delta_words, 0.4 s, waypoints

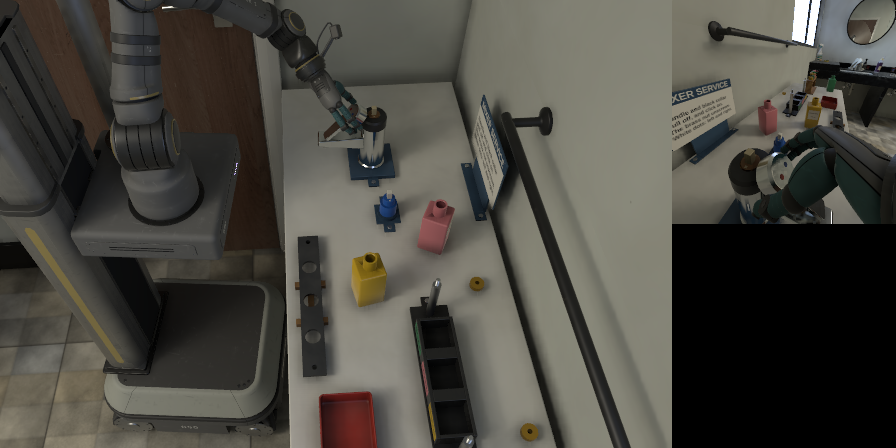R 38 854 927, 63 77 11, 9 6 -99, 63, tips 13 2 105, 18 77 106, 3 77 106. Base. Camera 1007, 0 80 60, 100 0 0

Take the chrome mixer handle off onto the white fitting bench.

R right 0 close 7t500503500i500496500m500495500 B500500500
